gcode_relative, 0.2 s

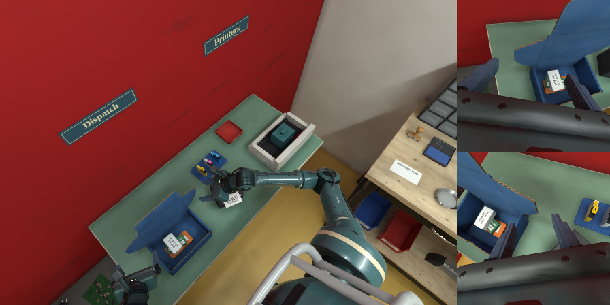R 535 -157 187, 59 41 -70, 57 -82 0, 58. L 504 178 229, 71 -33 -63, -43 -90 -1, 109. Base. Camera 192 82 1141, 35 -39 -85, -73 -68 0

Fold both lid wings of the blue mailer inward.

T2 G91 G1 X16.8 Y6.8 Z-18.9 A0.7 B1.9 C-6.2 S70.0
